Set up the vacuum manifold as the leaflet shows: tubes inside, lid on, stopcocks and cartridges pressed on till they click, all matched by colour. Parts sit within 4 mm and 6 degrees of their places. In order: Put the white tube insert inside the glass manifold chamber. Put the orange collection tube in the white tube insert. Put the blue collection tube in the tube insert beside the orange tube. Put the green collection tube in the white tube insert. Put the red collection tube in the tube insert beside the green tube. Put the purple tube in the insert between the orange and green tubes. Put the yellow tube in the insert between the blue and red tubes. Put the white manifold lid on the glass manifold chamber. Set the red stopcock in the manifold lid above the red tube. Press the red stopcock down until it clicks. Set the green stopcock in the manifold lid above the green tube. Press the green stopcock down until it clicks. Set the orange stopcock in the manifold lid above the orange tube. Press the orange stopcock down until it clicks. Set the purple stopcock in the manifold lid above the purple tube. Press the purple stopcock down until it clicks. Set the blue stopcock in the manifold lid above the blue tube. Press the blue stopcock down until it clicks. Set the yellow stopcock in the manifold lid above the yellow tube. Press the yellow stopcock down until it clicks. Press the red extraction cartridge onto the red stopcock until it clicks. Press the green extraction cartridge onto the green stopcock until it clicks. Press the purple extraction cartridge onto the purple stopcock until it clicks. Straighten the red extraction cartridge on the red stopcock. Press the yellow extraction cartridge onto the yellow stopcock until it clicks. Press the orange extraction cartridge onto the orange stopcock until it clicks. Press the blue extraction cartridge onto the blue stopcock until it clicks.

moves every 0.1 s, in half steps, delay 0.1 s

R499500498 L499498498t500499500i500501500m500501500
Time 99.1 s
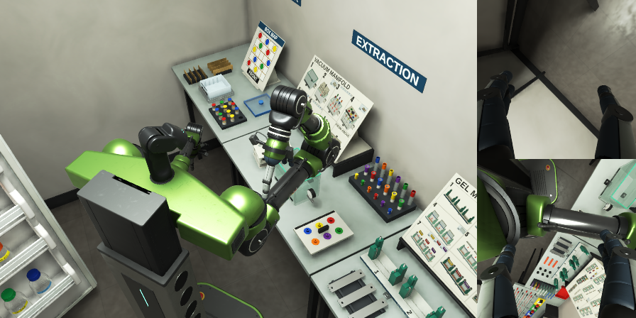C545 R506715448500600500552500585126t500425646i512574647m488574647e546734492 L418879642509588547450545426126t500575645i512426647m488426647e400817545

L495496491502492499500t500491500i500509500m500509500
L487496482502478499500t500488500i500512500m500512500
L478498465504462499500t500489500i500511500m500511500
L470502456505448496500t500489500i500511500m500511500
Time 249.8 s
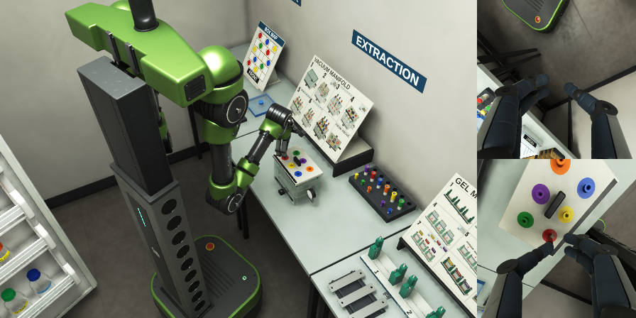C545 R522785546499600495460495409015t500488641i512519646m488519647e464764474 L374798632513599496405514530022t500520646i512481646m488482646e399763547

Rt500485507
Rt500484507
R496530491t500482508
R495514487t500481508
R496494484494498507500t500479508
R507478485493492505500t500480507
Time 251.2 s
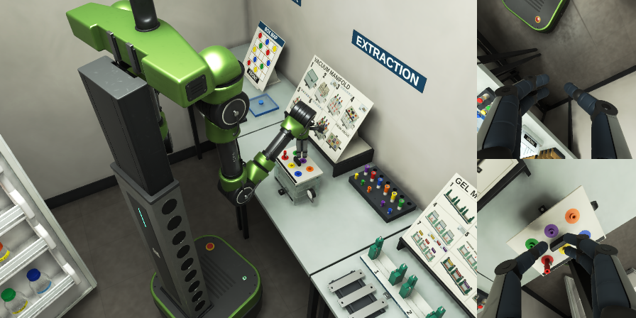C545 R543785541503599490498490401023t500479646i512519646m488519647e477765486 L375798632513599496405514530022t500520646i512481646m488482646e399764547

R582528486498456494500
R582530486500456494500
R582530486500456494500
R582530486500456494500
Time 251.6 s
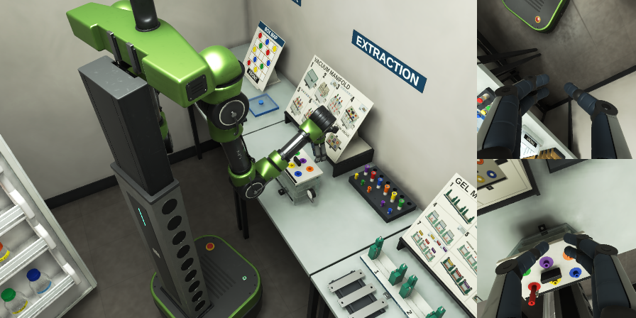C545 R558790538509599491525489404023t500480646i512519646m488519647e487763490 L375798632513599496405514530022t500520646i512481646m488482646e399763547

R582530486500454494500
R580532487502454493500
R580532485502456493500
R580534485502456493500
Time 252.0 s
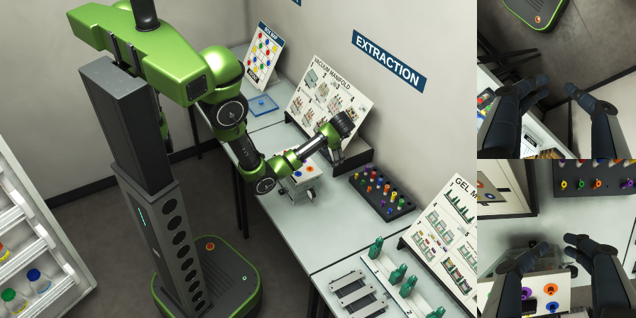C545 R573796536515599495550488415023t500480646i512519646m488519647e498760492 L375798632513599496405514530022t500520646i512481646m488482646e399763547

R582534486500456494500
R580534487500456496500
R580534485502456495500
R576536486502456495500
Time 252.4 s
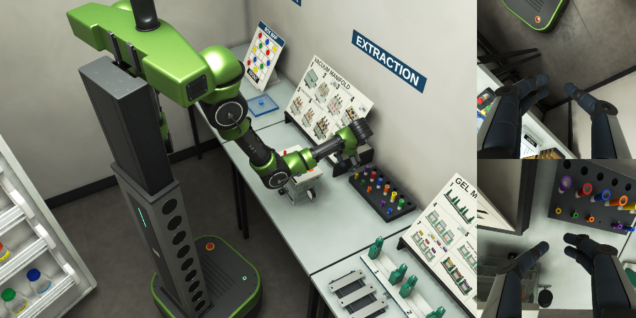C545 R588803534518598500571486431023t500480646i512519646m488519647e511755495 L375798632513599496405514530022t500520646i512481646m488482646e399763547

R572538486502458495500
R556536490502464495500
R540530493503472497500
R520518497501484497500
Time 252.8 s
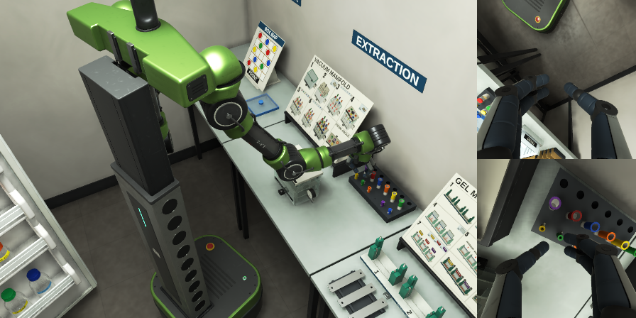C545 R601810532520598506586485451023t500480646i512519646m488519647e523748496 L375798632513599496405514530022t500520646i512481646m488482646e399763547

R507506497
hold
R497498499
hold
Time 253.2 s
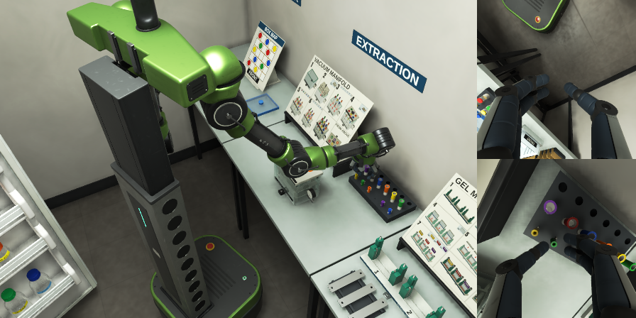C545 R603811532520598507588485455023t500480646i512519646m488519647e524747496 L375798632513599496405514530022t500520646i512481646m488482646e399763547

hold
hold
hold
R497518499
R496536500
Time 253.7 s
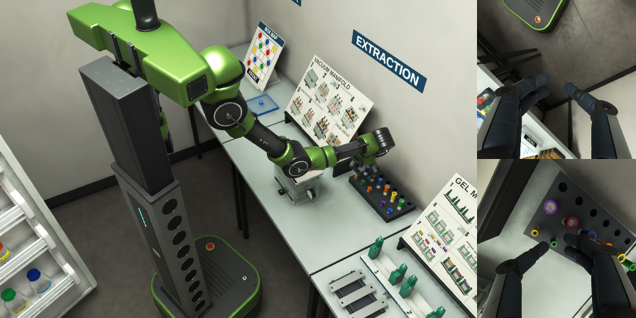C545 R603812532520598507588485455023t500480646i512519646m488519647e524747496 L375798632513599496405514530022t500520646i512481646m488482646e399763547

R496548500
R497544499
R497530499
hold
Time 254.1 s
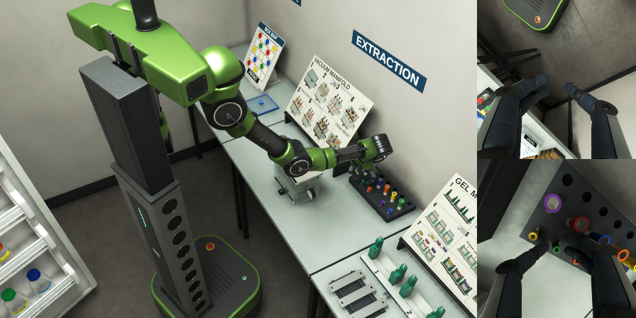C545 R603820532520598507588485455023t500480646i512519646m488519647e525746496 L375798632513599496405514530022t500520646i512481646m488482646e399763547

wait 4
R498498501
hold
hold
Rt500503500m500498500
hold
Rt500503500
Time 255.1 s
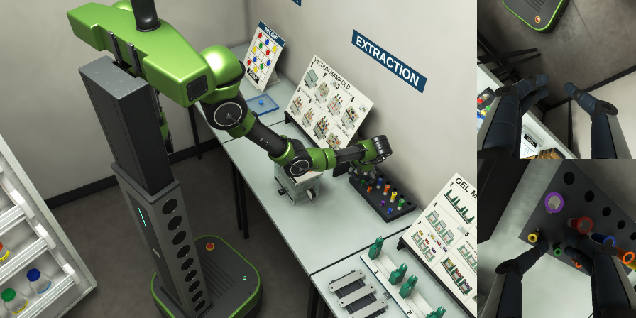C545 R602821532520598507588485455019t500482646i512519646m488518647e525746496 L375798632513599496405514530022t500520646i512481646m488482646e399763547

Rt500504500m500498500
Rt500504500m500498500
Rt500504499m500498500
Rm500498500
Rt500502500m500498500
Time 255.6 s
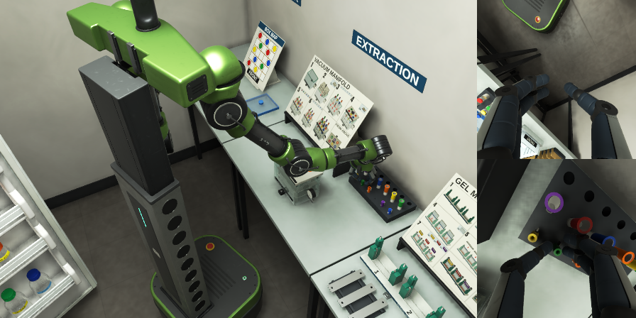C545 R602821532520598507588485455014t500487645i512519646m488515647e525746496 L375798632513599496405514530022t500520646i512481646m488482646e399763547

Rm500498500
Rm500498500
Rm500498500
Rm500498500
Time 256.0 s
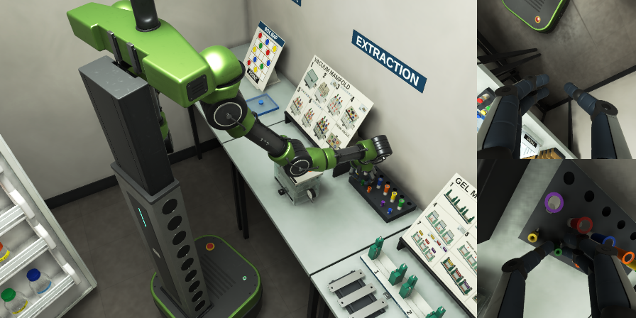C545 R602821532520598507588485455012t500488646i512519646m488513647e525746496 L375798632513599496405514530022t500520646i512481646m488482646e399763547

Rm500498500
Rm500498500
R497494499m500498500
R494476500499502498500t500500499m500498500
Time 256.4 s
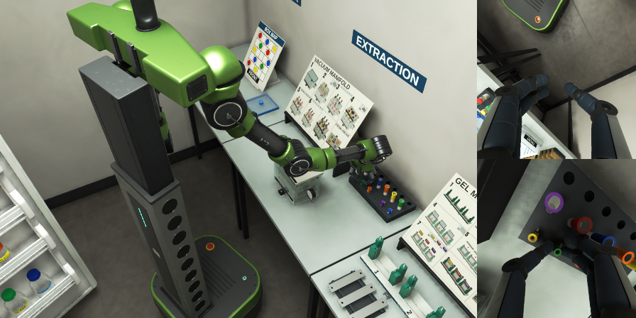C545 R602820532521598507588485455011t500487646i512519646m488512647e525746496 L375798632513599496405514530022t500520646i512481646m488482646e399763547

R488458502499508498500
R473448508500520500500t500501499m500498500
R458446514502532499500m500498500
R442452518503540501500t500502500m500497500
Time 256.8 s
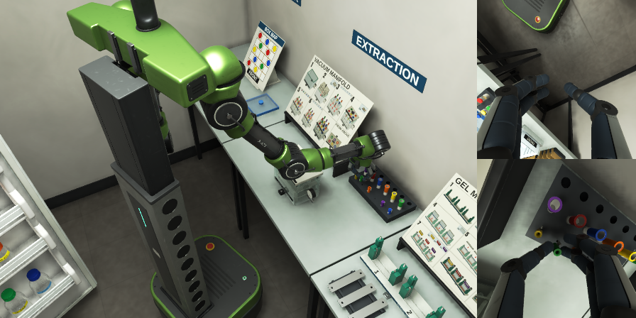C545 R599812533522597505583484446011t500487645i512519646m488512648e518751496 L375798632513599496405514530022t500520646i512481646m488482646e399763547

R437456520503542501500
R436458522501542502500
R438460522500542500500
R435462520500542500500
